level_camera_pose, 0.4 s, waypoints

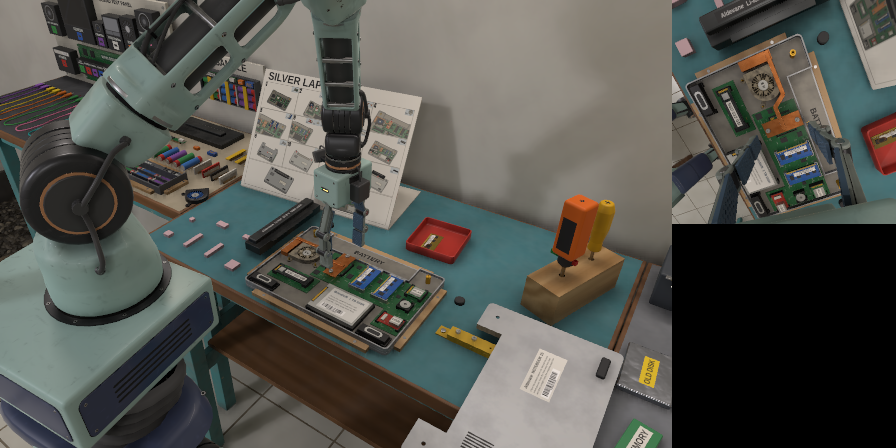R 3 640 854, -1 100 0, 68 1 74, 82. Base. Camera 709, -1 56 83, 100 2 0
R501660464499600500568501574082 B500500500

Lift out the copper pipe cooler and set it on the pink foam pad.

R499663465499600500558500581082
